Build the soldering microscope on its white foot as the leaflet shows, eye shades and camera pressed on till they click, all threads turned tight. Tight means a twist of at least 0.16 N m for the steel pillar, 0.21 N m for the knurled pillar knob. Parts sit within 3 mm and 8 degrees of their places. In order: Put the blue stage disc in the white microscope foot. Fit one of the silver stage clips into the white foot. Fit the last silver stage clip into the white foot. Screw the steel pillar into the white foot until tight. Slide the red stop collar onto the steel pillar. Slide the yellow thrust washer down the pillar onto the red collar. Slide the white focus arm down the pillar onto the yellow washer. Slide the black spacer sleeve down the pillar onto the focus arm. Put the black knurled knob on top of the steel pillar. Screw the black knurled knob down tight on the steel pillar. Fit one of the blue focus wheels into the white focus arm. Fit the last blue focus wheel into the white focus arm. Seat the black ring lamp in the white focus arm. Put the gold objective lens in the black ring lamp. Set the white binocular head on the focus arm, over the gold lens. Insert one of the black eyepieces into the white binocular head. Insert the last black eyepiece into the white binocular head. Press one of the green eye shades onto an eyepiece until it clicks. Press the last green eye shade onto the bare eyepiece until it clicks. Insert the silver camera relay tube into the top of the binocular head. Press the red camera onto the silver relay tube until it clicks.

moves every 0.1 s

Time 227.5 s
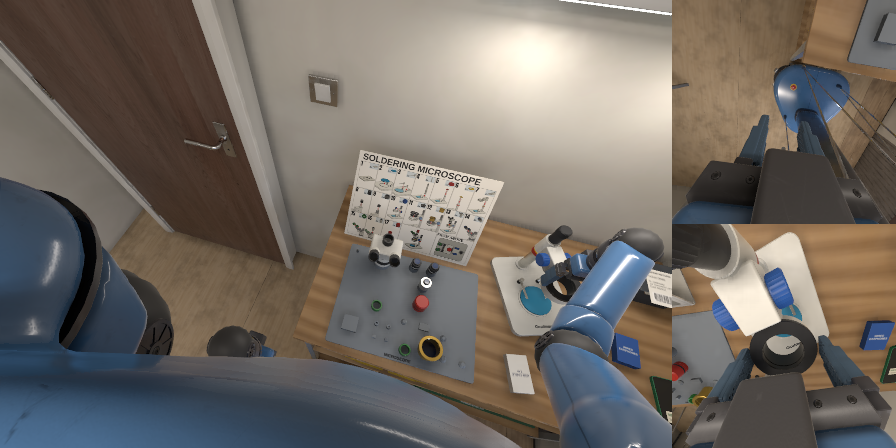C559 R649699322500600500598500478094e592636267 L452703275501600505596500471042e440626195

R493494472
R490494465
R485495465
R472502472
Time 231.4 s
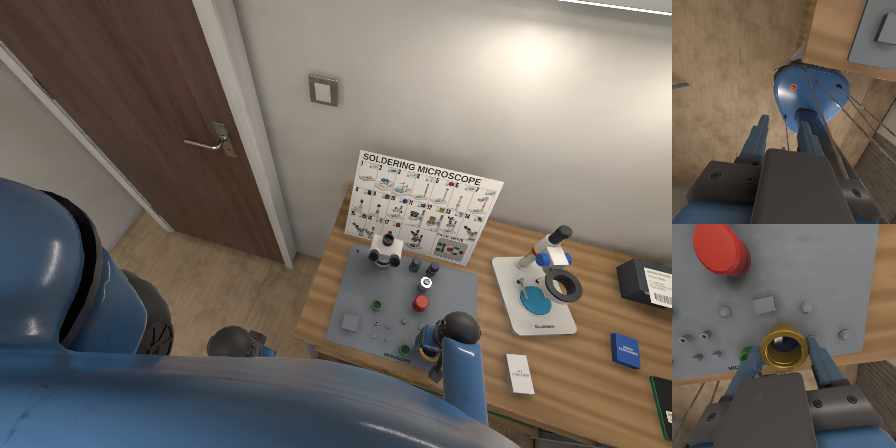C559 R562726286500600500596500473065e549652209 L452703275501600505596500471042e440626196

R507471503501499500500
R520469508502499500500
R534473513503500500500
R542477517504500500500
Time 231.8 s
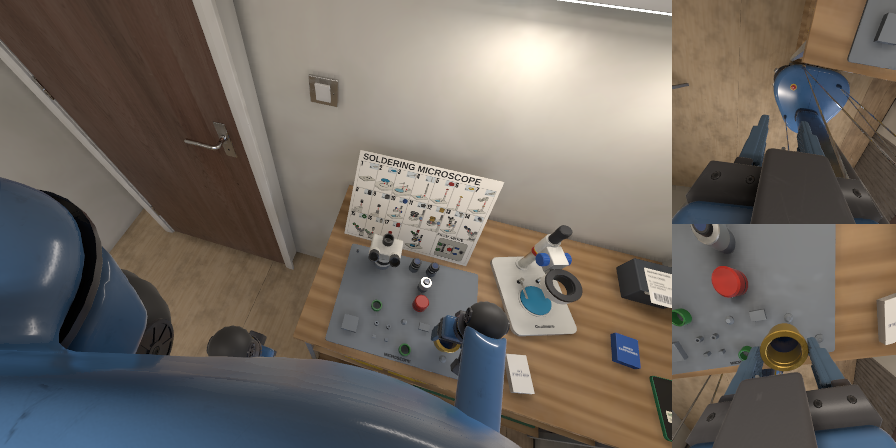C559 R573713291499600504597502474065e547653212 L452703276501600505596500471042e440626196

R545479518504500499500
R546479518504499499500
R546478518504499500500
R545479517504500500500
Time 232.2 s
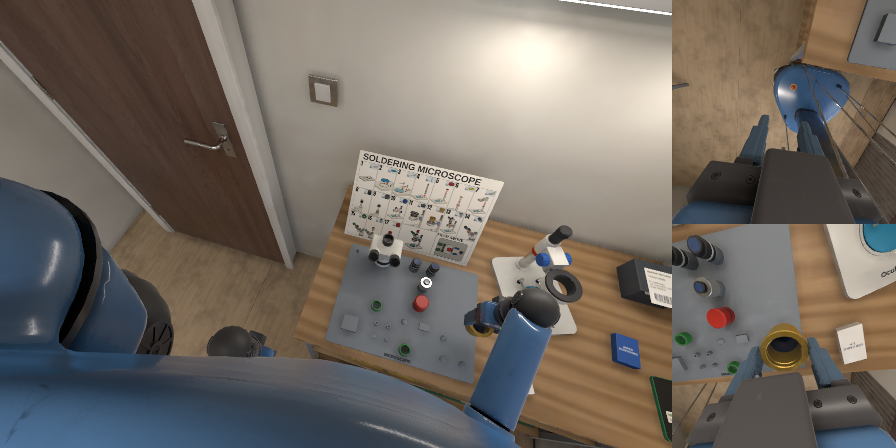C559 R593704299499599511597504476065e549654224 L452703275501600505596500471042e440626195

R545478518504500499500
R545478518504499499500
R545479517504499500500
R545479517504500500500
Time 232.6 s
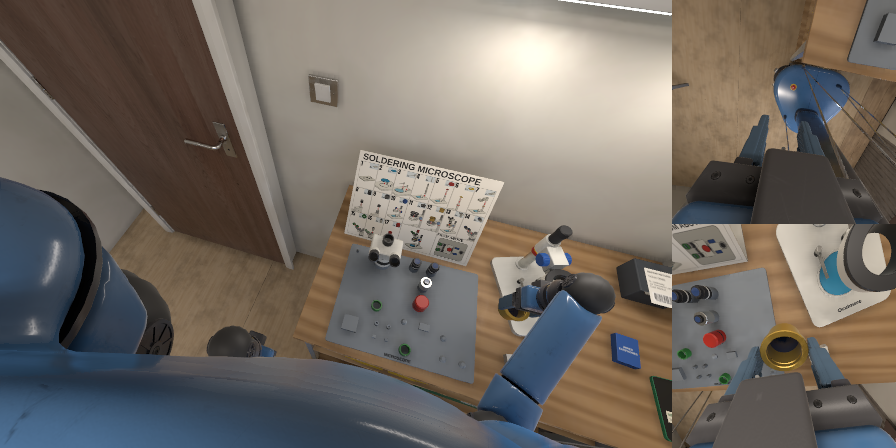C559 R613694307498599517597506477065e560654238 L452703275501600505596500471042e440626195

R545479518504500500500
R545480518504500499500
R546481517504500499500
R546483516504499500500
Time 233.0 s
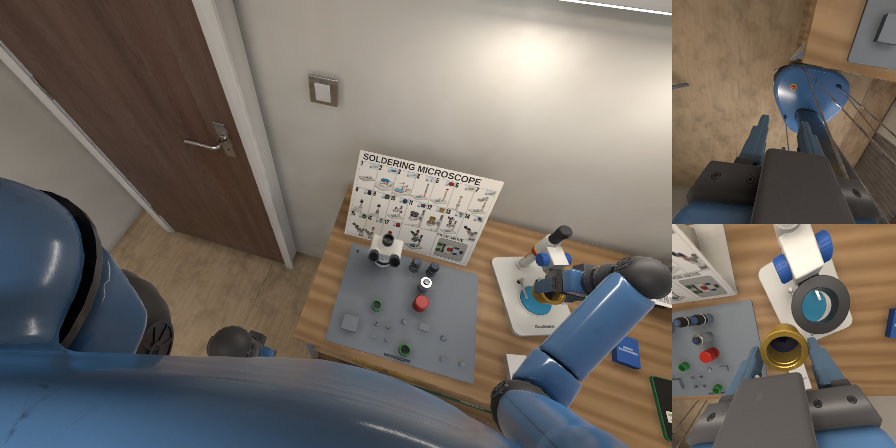C559 R634686315498597523597507478065e574650249 L452703275501600505596500471042e440626195

R546487516503499500500
R539497513503500499500
R529506509
R514506505
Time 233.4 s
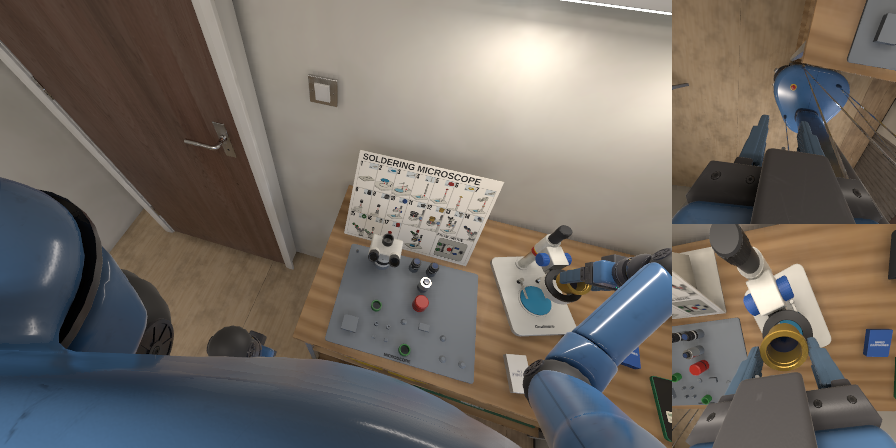C559 R649686320498597526597508479065e587643256 L451703275501600505596500471042e440626195

hold
hold
R499499499501500500500
hold
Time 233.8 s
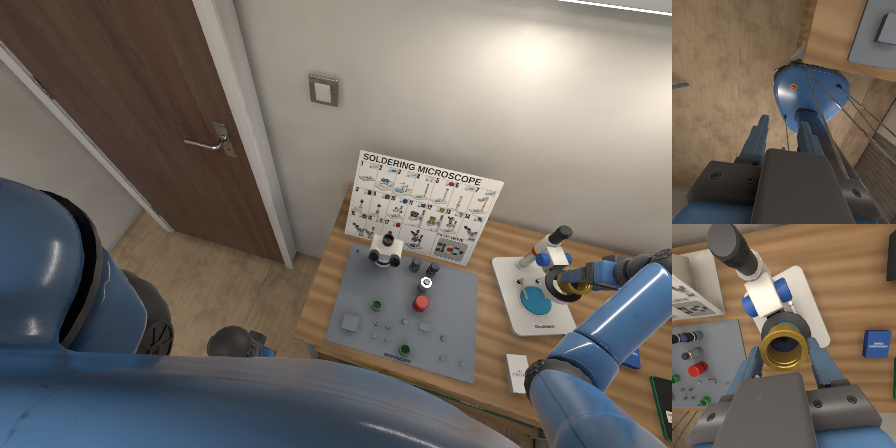C559 R649686320499596527597507479065e588643257 L452703275501600505596500471042e440626195

R500501500
R500504500
R500505499
R499504499
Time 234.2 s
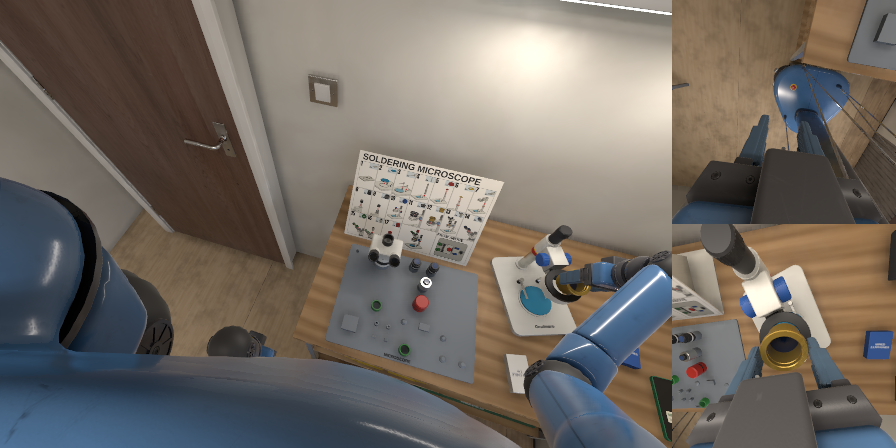C559 R649688320498596527597508479065e587643256 L452703275501600505596500471042e440626195

R499504500
R499503500
R500502500498500500500
R500502501496500500500
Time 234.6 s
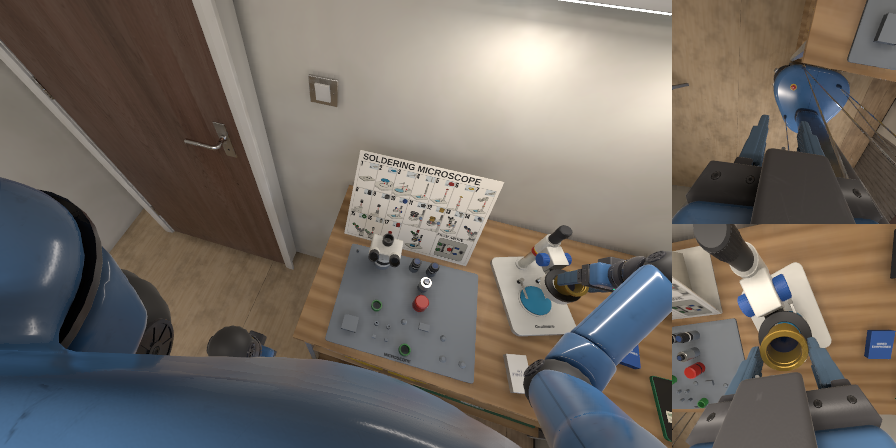C559 R649689320498597525597507478065e587643257 L452703275501600505596500471042e440626196

R500501502493500500500
R500500502490500500500
R500500502489500499500
R500501502491500499500
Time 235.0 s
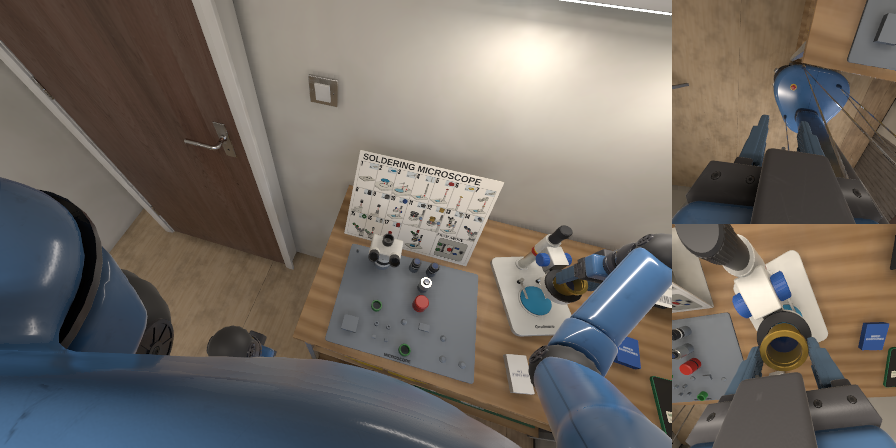C559 R649690321499599510597503478065e590640262 L452703275501600505596500471042e440626195

R500501502492500500500
R500502502494500500500
R500503502496500500500
R500504501497500500500
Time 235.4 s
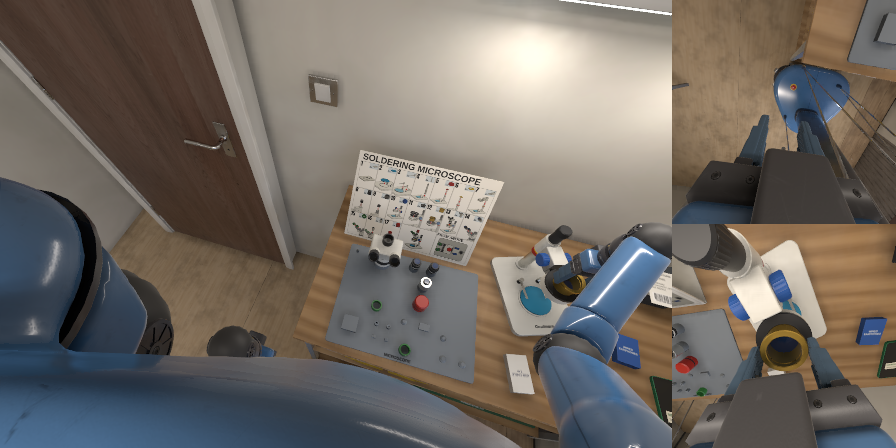C559 R649691322499600502597501477065e591637266 L452703275501600505596500471042e440626195

R500504501
R499504500
R500504500
R500504500
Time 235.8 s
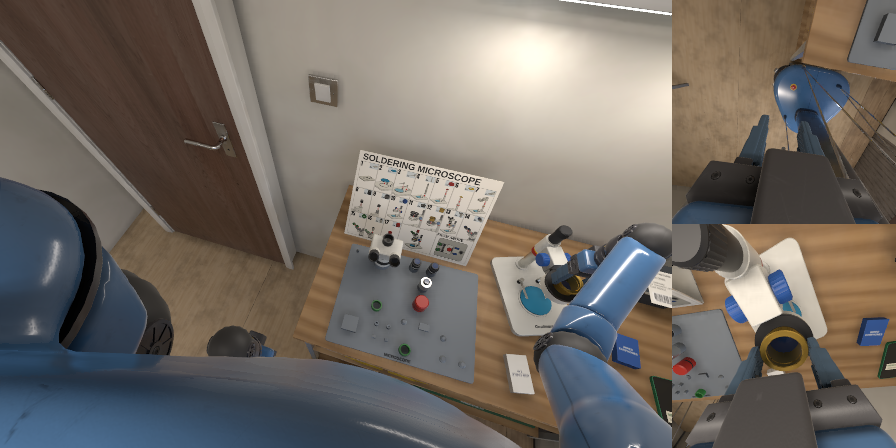C559 R649693322499600501597501477065e592637267 L452703275501600505596500471042e440626195

R500504500
R499504500
R500504500
R500504500
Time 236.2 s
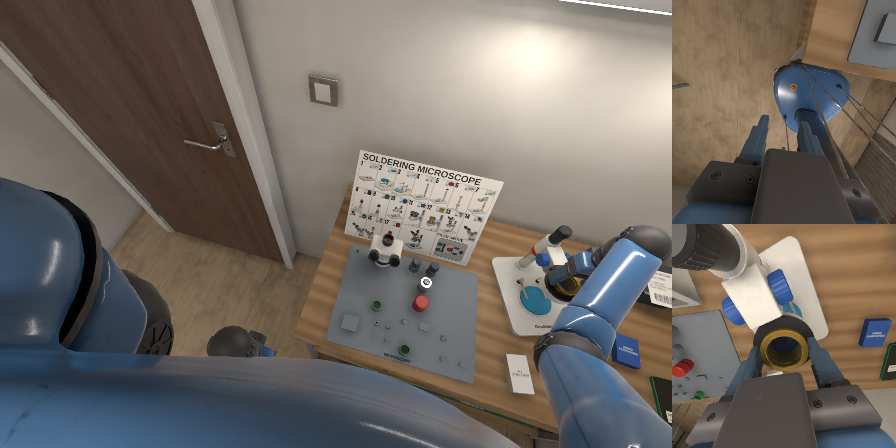C559 R649696322499600501597501477065e591637267 L452703275501600505596500471042e440626195

R500504500
R499504500
R500504500
R500503500
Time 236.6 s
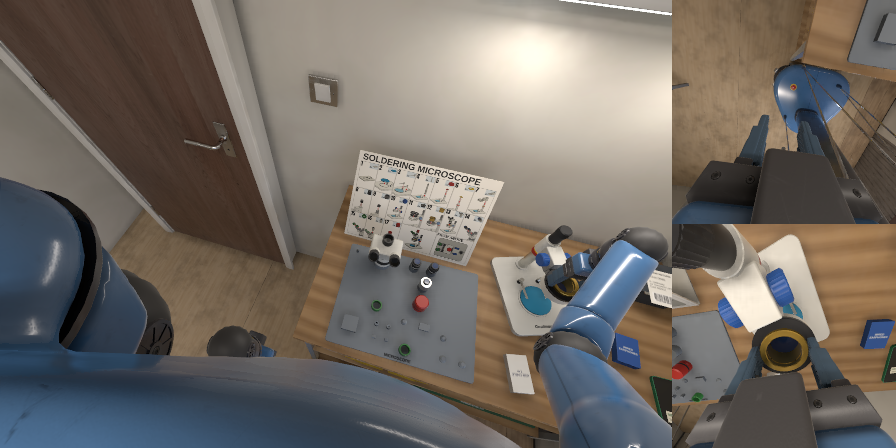C559 R649697322499600501597501477065e592637267 L452703275501600505596500471042e440626196

hold
hold
R500501500500500500510
hold
hold
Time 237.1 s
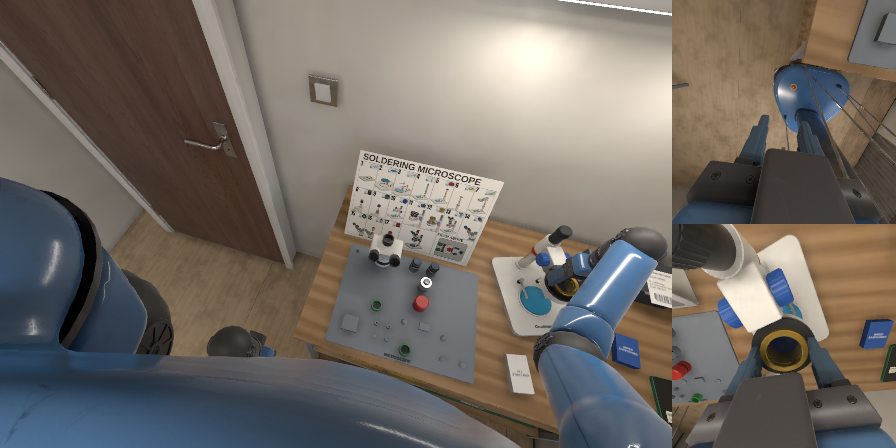C559 R649698322500600501597500477072e592637267 L452703275501600505596500471042e440626196

hold
hold
hold
R498485500500501500500
R493473502499503500500
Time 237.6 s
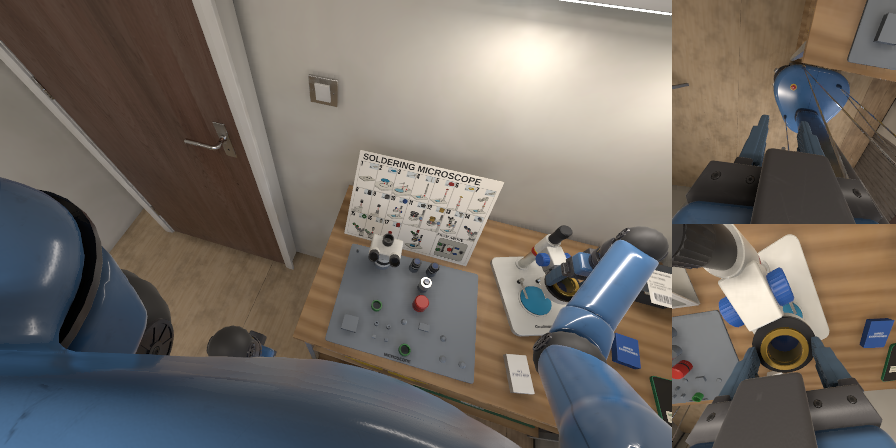C559 R649695322500600501597501477075e591637267 L452703275501600505596500471042e440626195

R479478507499508499497
R464490512499514497500
R457498514498517496500
R456501514498518497500
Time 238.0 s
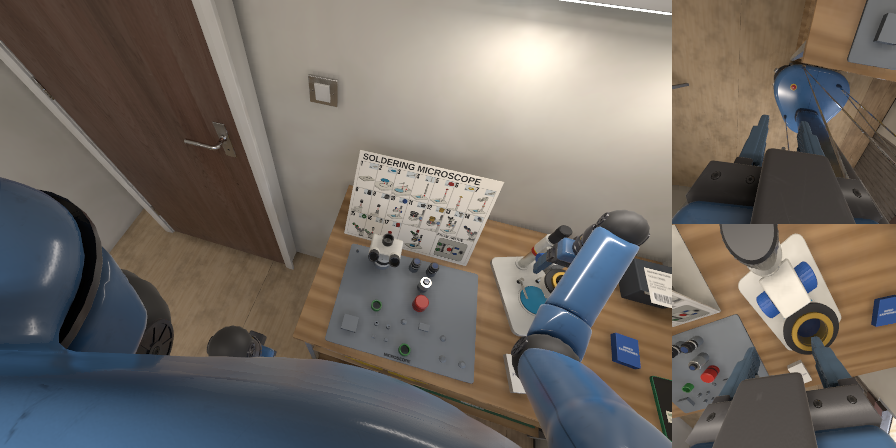C559 R635689327504600499591496459075e582641266 L452703275501600505596500471042e440626196

R456502514498518497500
R457502514498518497493
R457502514498518497500
R457502513498518497500
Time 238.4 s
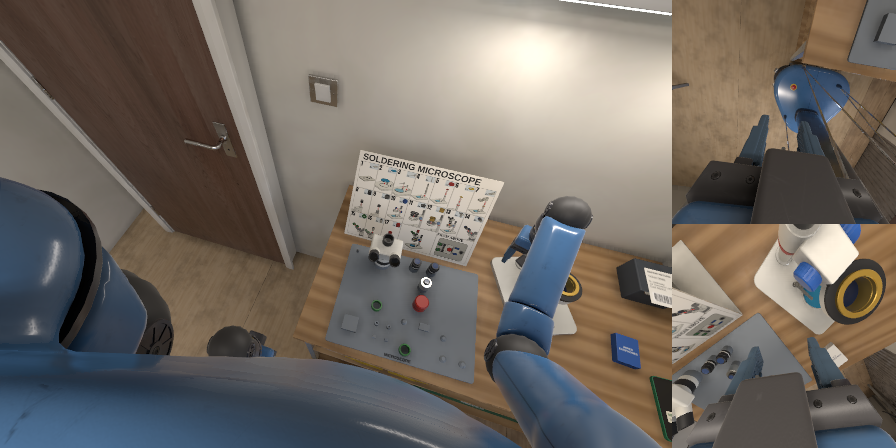C559 R615690333508599494575490435065e573644267 L452703275501600505596500471042e440626195

R456501514499517497500
R456502514500517497495
R456502514500518496500
R456502514501518496500
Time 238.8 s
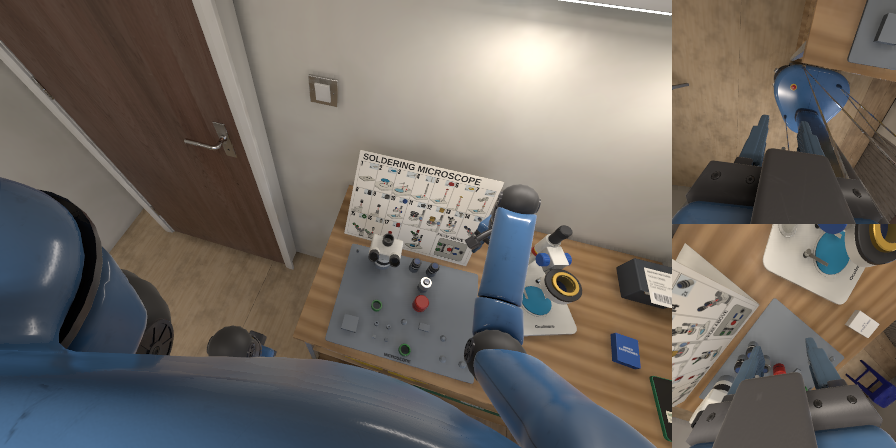C559 R596691339512599490554485417060e565645269 L452703275501600505596500471042e440626195

R457502515502517496500
R458502514503517495495
R458501514504517494500
R458501515504517494500
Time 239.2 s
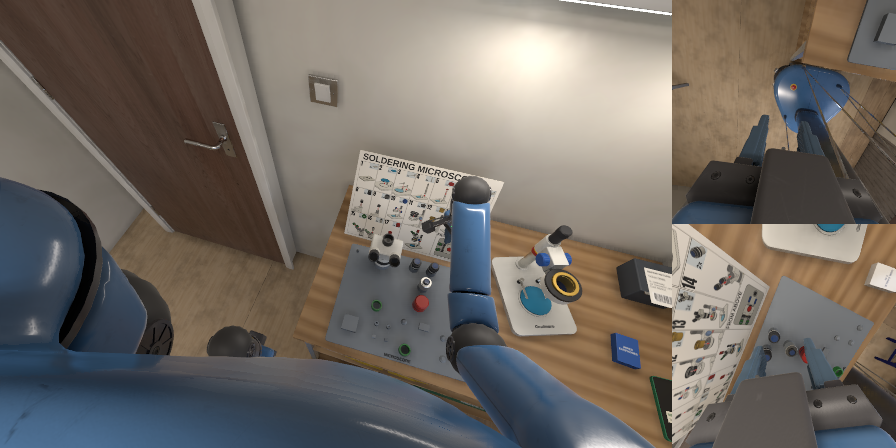C559 R576692345518598490529485405055e557644272 L452703275501600505596500471042e440626195

R458501515504517495500
R458501514505517494496
R458502514505516494500
R459501515505516494497
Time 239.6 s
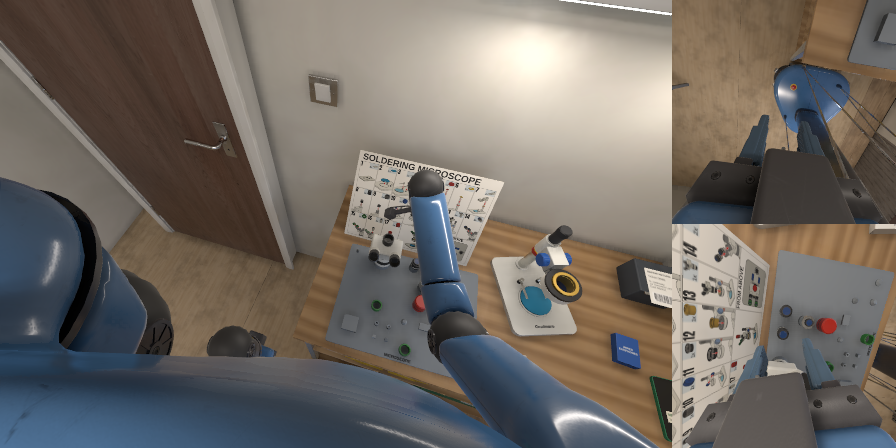C559 R558693352525596492503491400051e549641277 L452703275501600505596500471042e440626195

R459501514504517494500
R460502513504516494500
R465507512504513495500
R473510509504510497500
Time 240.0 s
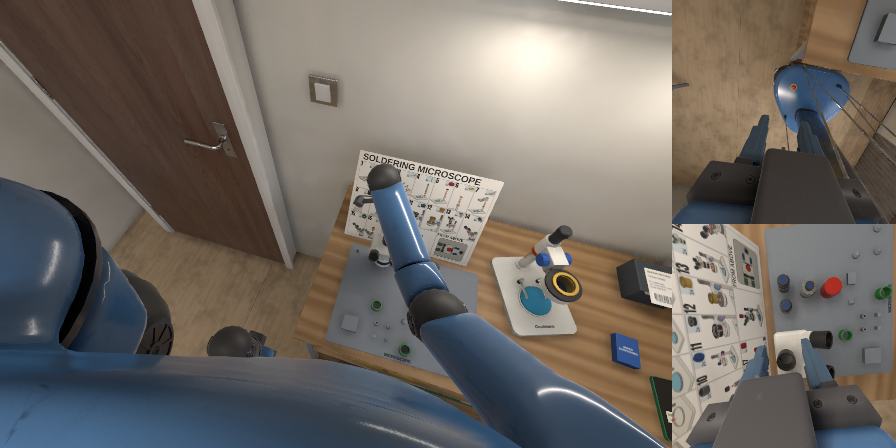C559 R540694357532594491479497402048e540635285 L452703275501600505596500471042e440626195

R486507505502506499500
R496502501
hold
hold
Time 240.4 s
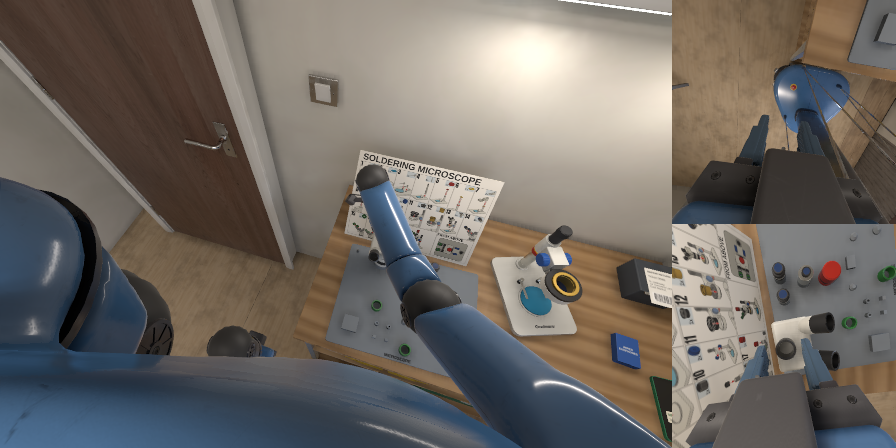C559 R536696358532594490473499404048e537632287 L452703275501600505596500471042e440626195

hold
hold
R499510500500500499500
R499520500501500499500
